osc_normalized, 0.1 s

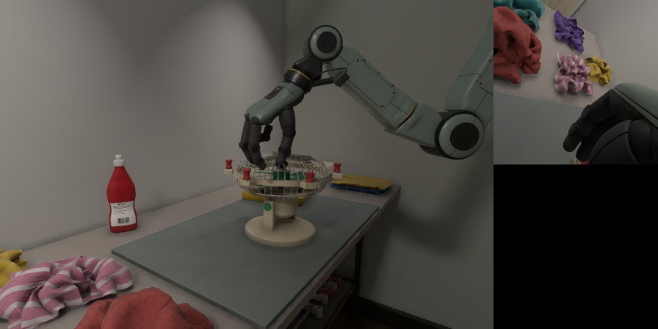R 624 176 244, 3 -19 -98, 83 55 -8, 27, tips 20 33 149, 31 79 150, 8 79 150, -13 48 80. Base. Camera 482 812 347, 29 -94 -17, -96 -29 0

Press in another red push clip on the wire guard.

[0.123, -0.005, -0.005, 0.002, 0.024, -0.071, 0.54, 0.000, 0.000, 0.000, 0.000, 0.000, 0.000, 0.000, 0.000, 0.000, 0.000, 0.000, 0.000, 0.000, 0.000, 0.000]
